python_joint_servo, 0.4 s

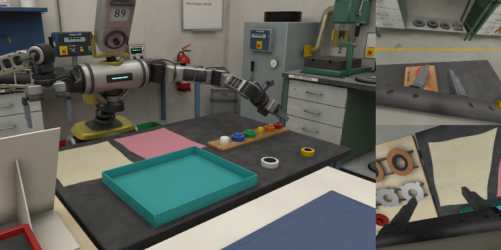R joints 157 81 -133 123 110 -105 41, 309 -348 166, 0 0 -100, 0 100 0, 110. L joints 77 59 -78 82 30 -94 -86, 541 532 78, 24 76 -60, 95 -30 0, 45. Torso joints 289. Base. Camera 1395 -621 473, -76 58 -30, 61 80 0
right.servo_j([2.738, 1.410, -2.322, 2.138, 1.926, -1.828, 0.708])
right.gripper.move(0.110)
left.servo_j([1.340, 1.024, -1.364, 1.435, 0.526, -1.641, -1.506])
left.gripper.move(0.045)
torso.move(0.289)
base.move(0.000, 0.000, 0.000)

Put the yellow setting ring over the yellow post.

left.servo_j([1.372, 0.878, -1.359, 1.271, 0.517, -1.417, -1.716])
left.gripper.move(0.066)
